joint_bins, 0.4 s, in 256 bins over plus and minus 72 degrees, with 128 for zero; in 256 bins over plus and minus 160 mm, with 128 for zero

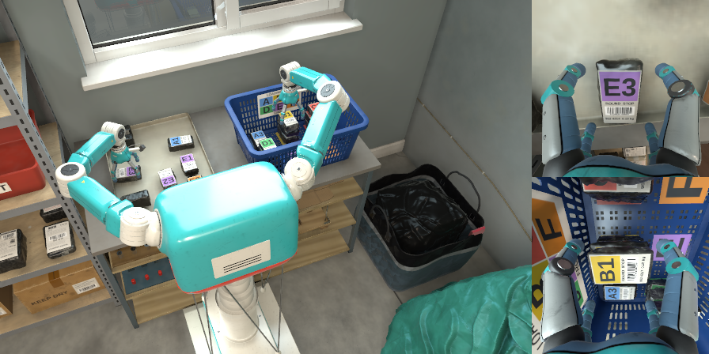R joints 111 73 -118 75 -59 75 59, 535 -449 155, 0 1 -100, -69 72 1, 122, tips 0 -68 123, 68 0 123, 0 68 123, -67 0 123. L joints 83 53 -78 77 -87 82 -103, 562 273 56, 0 0 -100, -80 -60 0, 118, tips 0 66 123, 66 0 123, 0 -66 123, -66 0 123. Torso joints 335. Base. Camera -848 212 1447, 62 -25 -75, -37 -93 0

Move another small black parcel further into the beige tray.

128 128 128 128 128 128 128 247 128 128 128 128 128 128 128 128 128 128 128 128 125 126 127 126 126 125 128 239 128 128 128 128 128 128 128 128 128 128 128 128 128 128 128 128
